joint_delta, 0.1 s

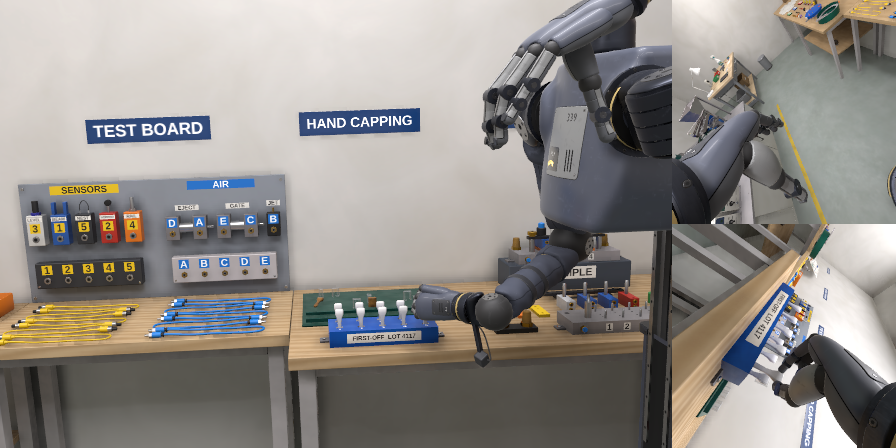R joints -25 22 -34 109 -81 -91 19, 288 -351 84, -2 -99 -13, 100 -3 1, 6, tips 15 31 124, 16 60 125, 6 45 63, -10 43 56, -22 42 51. L joints 68 122 -30 139 112 -74 29, 291 366 485, 0 0 -100, -100 0 0, 96, tips 15 12 123, 21 -106 124, 4 -106 125, -13 -107 122, -28 -104 102. Torso joints 807. Base. Camera 539 986 505, -4 -99 -17, -100 4 -4

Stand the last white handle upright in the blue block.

R502497499488499502509494t501510497i501490497m500500500r500500500l500500500 B500500500
